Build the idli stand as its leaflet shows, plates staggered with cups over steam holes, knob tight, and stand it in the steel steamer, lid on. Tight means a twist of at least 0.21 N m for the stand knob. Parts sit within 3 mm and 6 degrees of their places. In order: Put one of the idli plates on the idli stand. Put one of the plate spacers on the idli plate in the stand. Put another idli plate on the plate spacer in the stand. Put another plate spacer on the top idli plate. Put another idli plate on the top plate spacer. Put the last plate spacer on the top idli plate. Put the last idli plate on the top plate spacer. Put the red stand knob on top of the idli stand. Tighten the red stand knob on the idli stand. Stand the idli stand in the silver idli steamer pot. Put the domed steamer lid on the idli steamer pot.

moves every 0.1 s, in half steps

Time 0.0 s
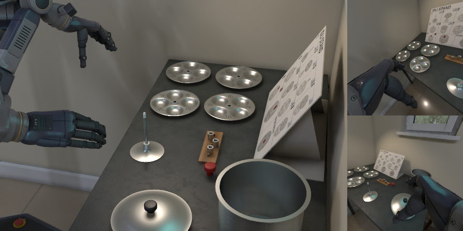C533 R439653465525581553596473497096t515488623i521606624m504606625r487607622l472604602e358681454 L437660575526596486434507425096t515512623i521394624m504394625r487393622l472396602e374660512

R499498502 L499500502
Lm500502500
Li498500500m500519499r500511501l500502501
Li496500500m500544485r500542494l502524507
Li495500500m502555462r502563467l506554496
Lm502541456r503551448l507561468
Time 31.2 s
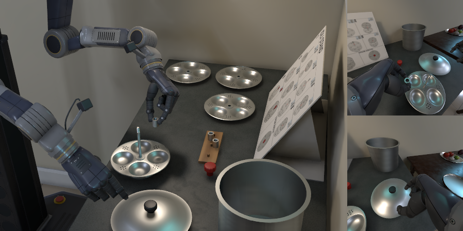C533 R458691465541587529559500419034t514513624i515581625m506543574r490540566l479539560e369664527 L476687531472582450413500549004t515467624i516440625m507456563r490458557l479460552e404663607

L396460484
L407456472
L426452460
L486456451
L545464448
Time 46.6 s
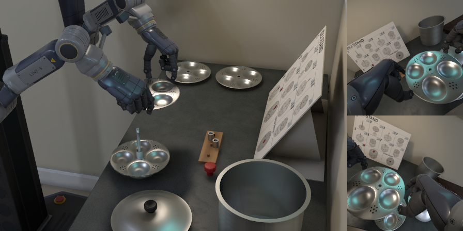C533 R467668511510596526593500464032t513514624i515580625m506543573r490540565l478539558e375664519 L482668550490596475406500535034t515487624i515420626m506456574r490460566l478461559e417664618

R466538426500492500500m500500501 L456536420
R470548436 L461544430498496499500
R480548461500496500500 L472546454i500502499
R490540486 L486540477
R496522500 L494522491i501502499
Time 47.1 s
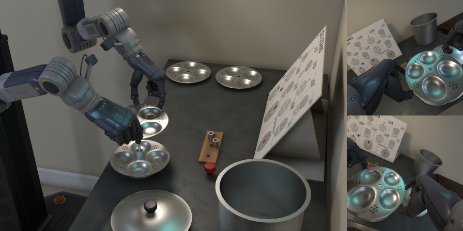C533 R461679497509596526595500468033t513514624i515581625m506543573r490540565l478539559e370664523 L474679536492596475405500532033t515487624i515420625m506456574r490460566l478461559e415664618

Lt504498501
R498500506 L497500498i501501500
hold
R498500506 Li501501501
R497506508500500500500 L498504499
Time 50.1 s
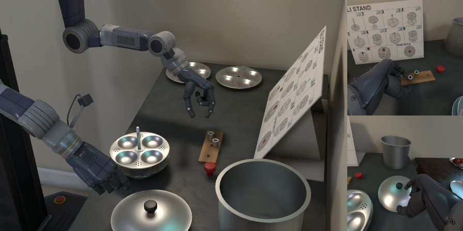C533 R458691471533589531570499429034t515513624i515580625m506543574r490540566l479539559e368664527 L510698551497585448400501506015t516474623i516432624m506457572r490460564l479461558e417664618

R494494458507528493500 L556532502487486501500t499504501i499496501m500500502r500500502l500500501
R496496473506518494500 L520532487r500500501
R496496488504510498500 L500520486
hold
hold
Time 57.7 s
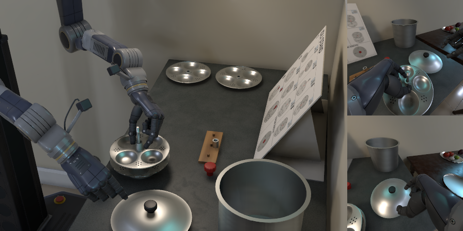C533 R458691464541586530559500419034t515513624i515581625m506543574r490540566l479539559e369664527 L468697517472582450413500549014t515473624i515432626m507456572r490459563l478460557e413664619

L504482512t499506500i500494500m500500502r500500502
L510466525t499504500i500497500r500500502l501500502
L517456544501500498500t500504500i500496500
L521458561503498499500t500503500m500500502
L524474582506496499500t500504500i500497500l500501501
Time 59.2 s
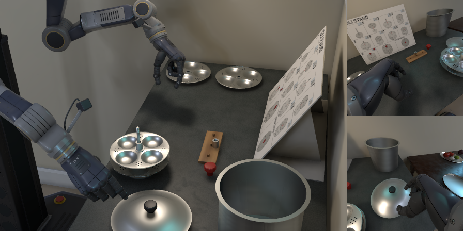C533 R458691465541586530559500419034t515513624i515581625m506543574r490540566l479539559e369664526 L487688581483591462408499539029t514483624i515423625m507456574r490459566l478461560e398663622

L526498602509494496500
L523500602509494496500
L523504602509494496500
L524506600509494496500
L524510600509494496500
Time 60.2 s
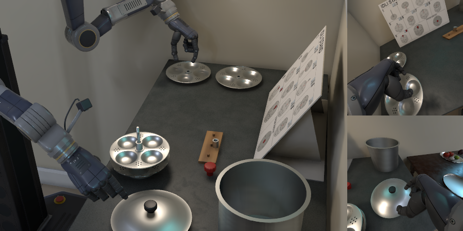C533 R458690465541586529559500419034t515513624i515581625m506543574r490540566l479539559e369664526 L502697639493597476404500527029t514483624i515423625m507456574r490459566l478461560e418664620

L520544581508494498500
L510546551506496499500
L503540521504498498500
L500522504
hold
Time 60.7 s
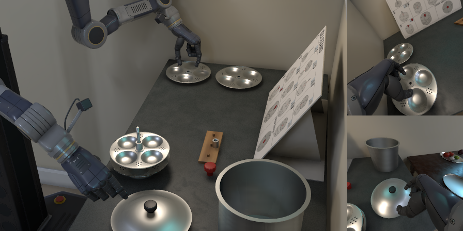C533 R458690465541586529559500419034t515513624i515581625m506543574r490540566l479539559e369664527 L504706649495598479403500525029t514483624i515423625m507456574r490459566l478461560e423663622

hold
hold
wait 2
L497498498
hold
hold
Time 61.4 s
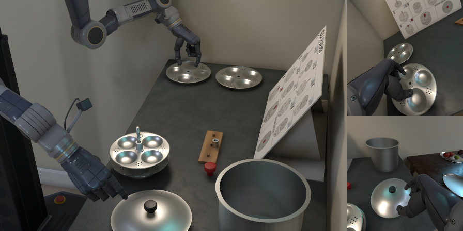C533 R458690465541586529559500419034t515513624i515581625m506543574r490540566l479539559e369664527 L504706648495598480403500525029t514483624i515423625m507456574r490459566l478461560e423663621

hold
R514498511497498501500 L501526498500502500500
R532496525497496501500 L502550494
R549494538498494503500 L498536477
R559492545498492503500 L492512457
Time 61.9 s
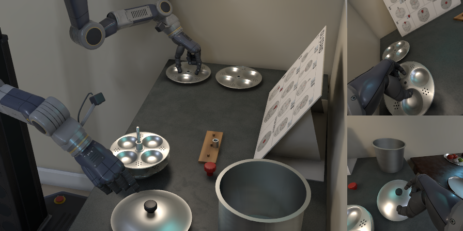C533 R466690471538588529562500421034t515513624i515581625m506543574r490540566l479539559e370664525 L504713645495598479403500526030t514484624i515422625m507456574r490459566l478461560e422663621

R562492551496490502500 L489500436t501500500
R561492553496490502500 L483500418
R555494559496490502500 L481502410
R549494564496490502500 L482502408t502499500
R543494570495492504500 L482504408
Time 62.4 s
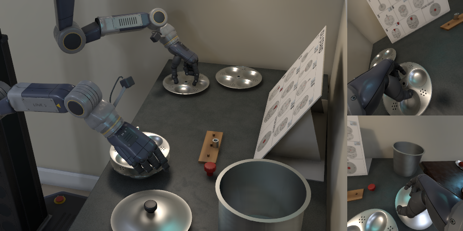C533 R481688487533590529569499427034t515513624i515581625m506543574r490540566l479539559e375664519 L501713623495598480403500526032t514485624i515421625m507456574r490459566l478461560e407664619

R537496573495492504500 L484504409
R533496575496490502500 L481504410t502498500
R527498577496490502500 L482504408t501493500i501506500m500500499r500500499l501500499
R523498579496492502500 L482504408t501491499i501508499m500500497r500500497l501500497
R521498579496492502500 L482504408
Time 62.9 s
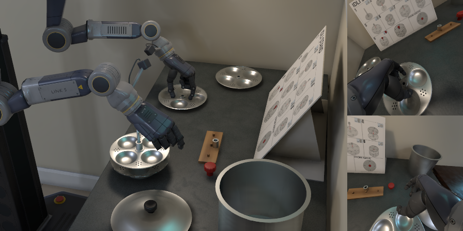C533 R489688506528592528574498433034t515513624i515581625m506543574r490540566l479539559e379664517 L498713602495598480403501526028t513483624i515424625m507456573r490459565l479461559e398663621

R518500580498490503500 L481504407t502493499i501506499m500500497r500500497l501500497
R513502580498490503500 L480504412t502496500i501504500m500500497r500500497l500500497
R508506581495490504500 L484506428t502498500i501502500m500500497l500499498
R503510580495490504500e519496493 L487504449i500500501r500499498
R499512580496490502500e518498495 L491494473t502500501r500499500l500499501
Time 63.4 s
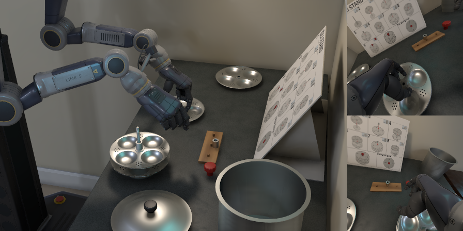C533 R492690530522594527580498440034t515513624i515581625m506543574r490540566l479539559e385663516 L494712582495598480403501526023t514480624i515426625m507456569r490459561l479460555e397663623

R493516578498492503500 L495482492501502503500i500499501m500500501r500500501
R483520579498490503500 L508468514499506502500t500502500i500499500m500500502r500500502l500500502
R476522575496490502500 L520460536497512501500t500503500i500497500m500500504r500500502l501501503
R471528572495490504500 L530466554494518501500t500505500i500495500m500500505r500500502
R469532571495492504500 L536474566493522503500i500496500r500500502l500501502
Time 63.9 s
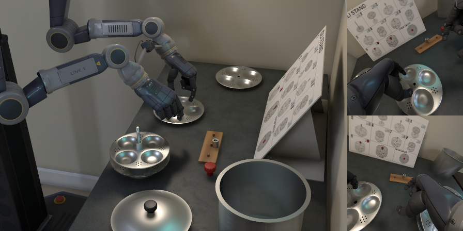C533 R488695549517595525585499447034t515513624i515581625m506543574r490540566l479539559e386663517 L498705588492597479406500534028t515483624i515423625m507456572r490459563l479461558e402664621

R470538566498492503500 L538486571493524503500t500504500i500496500r500500502l500500502
R472542558499492502500 L535496567493524503500i500498500
R482540536 L523512543496516502500r500501501
R492534512499498502500 L508524517r500501501
R496520500 L499518502
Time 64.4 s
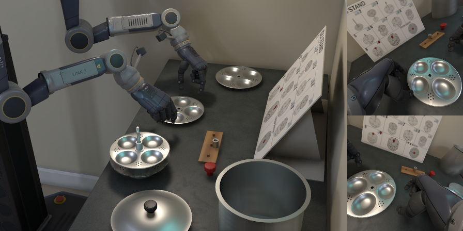C533 R483707561513596524587500451034t515513624i515581625m506543574r490540566l479539559e386663518 L505707602486596476413500549033t515486624i515420625m507456574r490460566l479461560e415664619

hold
L497500498
hold
R499502502 L499502502
R502516511 L501516513
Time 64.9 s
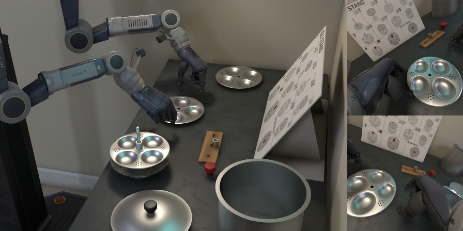C533 R483708561513596524587500451034t515513624i515581625m506543574r490540566l479539559e386663518 L505708602486596476413499549033t515486624i515420625m507456574r490460566l479461560e415664619

R506530520 L505530522499500497500
R504532517 L504532517
R500526507 L498526506
R497514501501500498500 L494514494
R497504501 L490504486
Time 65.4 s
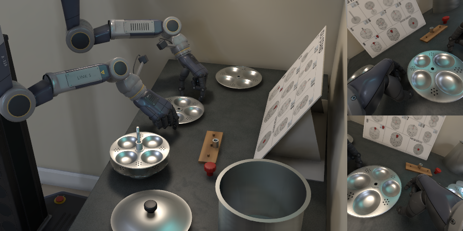C533 R484714564514596524587500451034t515513624i515581625m506543574r490540566l479539559e389663518 L506715604487596476413500549033t515486624i515420625m507456574r490460566l479461560e415664619

R501498503 L489498484
R503498507 L490498486
R502498508 L493498489
R502500508 L494498491
R501498506t500500501
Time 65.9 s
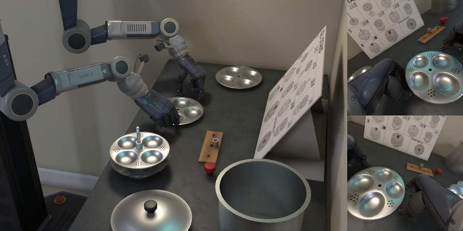C533 R485715566514596524587500451034t514513624i515581625m506543574r490540566l479539559e390662519 L504714601487596476413501548034t513487624i514419625m507456574r490460566l479461560e413664619

R501498506t501500501 Lt502500500
Rt502501501
hold
Rt503501500 Lt503500500i501501500
Rt504501500
R499496502i500499501 L496498495t504500500
R499480502t505502500 L496482495i502501500
R499462502 L494464494
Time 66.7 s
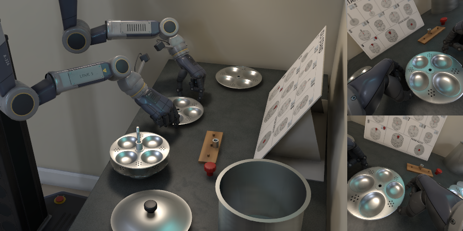C533 R485714566513596524587500451035t513512624i514581626m506543574r490540566l479539559e391662519 L504714601487596476412501548034t514487624i514420625m507456574r490460566l479461560e413664619

R496442491500498500500i501499500 L490444486499498502500t504499500
R494426480500494500500t505502500 L483428478499496502500
R494416472501492498500t506502500 L479418470500494500500
R492412469501492498500i501498499 L478414464500492500500t504499501
R491412466501492498500 L476414463499492502500
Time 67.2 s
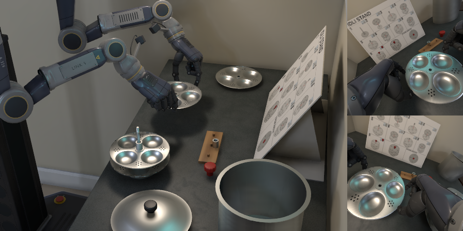C533 R484697561513596524589500455034t514513624i515581626m506543574r490540566l479539559e387663518 L502696597489596476410501545034t515487624i515419625m507456574r490460566l479461560e410664619

R489412465500492500500 L477414462499494502500
R490416460500490500500t506502500 L475418458499494502500
R488420455500490500500t506502500i501499500 L472422451497492501500
R483428444502490501500 L466428441497490501500
R480438435503490499500t506502500 L463438431500492500500t504499500
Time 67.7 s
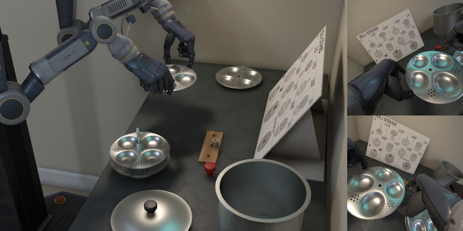C533 R480673547510596525593500463034t514513624i515581625m506543574r490540566l479539559e387663516 L495673585491596474407501536034t515487625i515419625m507456574r490460566l479461560e411664619

R475454427501490498500 L459454422500492500500i500502501
R474468422500490500500 L458468417499492502500
R472484418500490500500t506502500i501498501 L456484413499492502500
R471496415500492500500 L457494411497492501500i501502500
R470504417500492500500 L455502410497492501500t505499499
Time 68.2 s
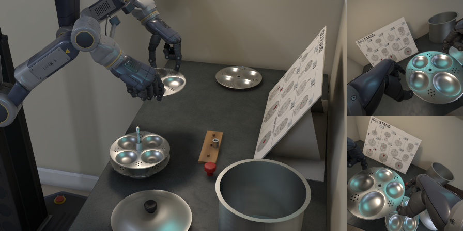C533 R474666527508596526596500471034t515513624i515581625m506543574r490540566l479539559e381664516 L486666567492596474404500529034t514487625i515419626m507456574r490460566l479461560e411664620

R472508418500492500500 L457508411498492499500i501502499
R470516420500492500500 L456516413498492499500
R472526421500490500500 L458526414498492499500t505498500
R474536425500490500500 L460536418498492499500
R477544436501492498500t506503501 L463542427499494502500
